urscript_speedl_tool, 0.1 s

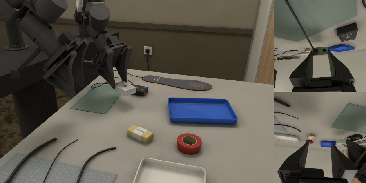R -160 271 592, 67 73 -10, 15 0 99, 62. L -57 313 717, 49 65 -58, 76 1 65, 42. Camera 1129, 0 43 90, 100 0 0

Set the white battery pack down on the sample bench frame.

speedl(in_tool([-0.006, -0.035, 0.008, 0.22, 0.02, 0.20]), a=5) # right
rq_move(43) # right
speedl(in_tool([0.011, -0.009, 0.056, -0.44, -0.03, -0.40]), a=5) # left
rq_move(148) # left
